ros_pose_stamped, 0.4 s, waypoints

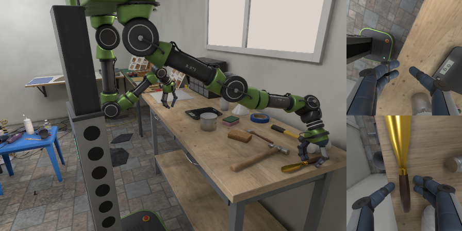R 669 -557 17, 0 0 -100, 17 99 0, 39, tips 0 -29 145, 12 27 146, -12 27 146. L 398 176 116, 0 0 -100, 98 17 0, 20, tips 0 19 145, 12 -18 146, -12 -18 146. Base. Camera -215 -947 547, 46 81 -36, 86 -50 -3
right_pose: {position: {x: 0.6685, y: -0.5574, z: 0.0166}, orientation: {x: 0.086, y: 0.996, z: -0.001, w: 0.002}}
right_gripper: {position: 0.0386}
right_thumb: {thumb_x: 0.0000, thumb_y: -0.0286, thumb_z: 0.1454}
right_index: {index_x: 0.0115, index_y: 0.0271, index_z: 0.1463}
right_middle: {middle_x: -0.0115, middle_y: 0.0271, middle_z: 0.1464}
left_pose: {position: {x: 0.3982, y: 0.1757, z: 0.1159}, orientation: {x: -0.643, y: -0.766, z: 0.001, w: 0.002}}
left_gripper: {position: 0.0199}
left_thumb: {thumb_x: 0.0000, thumb_y: 0.0188, thumb_z: 0.1452}
left_index: {index_x: 0.0115, index_y: -0.0182, index_z: 0.1462}
left_middle: {middle_x: -0.0115, middle_y: -0.0182, middle_z: 0.1462}
base: {forward: 0.0000, left: 0.0000, turn_left: 0.000}

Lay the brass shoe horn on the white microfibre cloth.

right_pose: {position: {x: 0.6675, y: -0.5568, z: 0.0179}, orientation: {x: 0.086, y: 0.996, z: 0.001, w: 0.002}}
right_gripper: {position: 0.0263}
right_thumb: {thumb_x: 0.0000, thumb_y: -0.0213, thumb_z: 0.1455}
right_index: {index_x: 0.0115, index_y: 0.0208, index_z: 0.1463}
right_middle: {middle_x: -0.0115, middle_y: 0.0198, middle_z: 0.1464}
left_pose: {position: {x: 0.3990, y: 0.1752, z: 0.1163}, orientation: {x: -0.641, y: -0.768, z: 0.000, w: 0.001}}
left_gripper: {position: 0.0200}
left_thumb: {thumb_x: 0.0000, thumb_y: 0.0191, thumb_z: 0.1453}
left_index: {index_x: 0.0115, index_y: -0.0185, index_z: 0.1463}
left_middle: {middle_x: -0.0115, middle_y: -0.0185, middle_z: 0.1463}
base: {forward: 0.0003, left: -0.0004, turn_left: 0.001}
